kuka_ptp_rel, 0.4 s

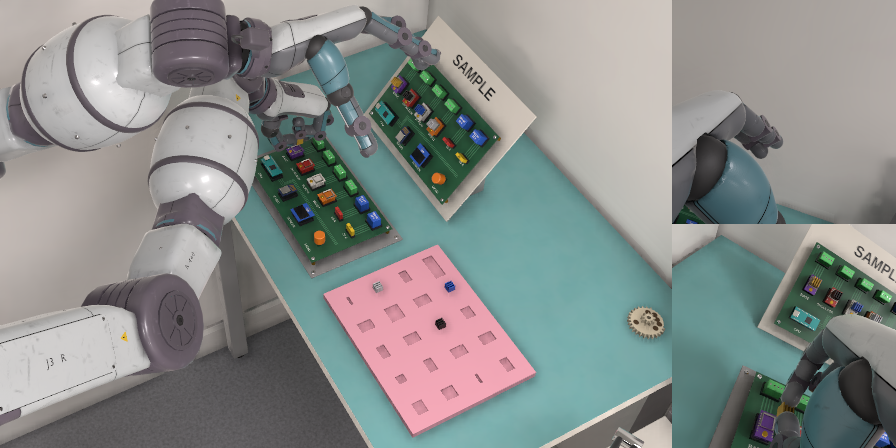R joints 54 1 -38 57 -5 -77 64, 881 -31 872, 3 1 -100, 85 -52 2, 0, tips 24 45 132, 27 72 134, 9 55 79. L joints 62 -1 -50 97 15 -70 83, 710 -325 1266, 21 -72 -66, -97 -10 -21, 119, tips 21 14 152, 30 -130 154, 6 -130 154. Torso joints 568. Base. Camera 35 -747 1988, 51 38 -77, 60 -80 0

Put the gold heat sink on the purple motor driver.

R: PTP_REL {A1 0.44, A2 -0.67, A3 -0.12, A4 -1.55, A5 -0.25, A6 0.75, A7 0.31}
L: PTP_REL {A1 -0.02, A2 0.07, A3 0.05, A4 0.05, A5 0.06, A6 0.03, A7 -0.02}
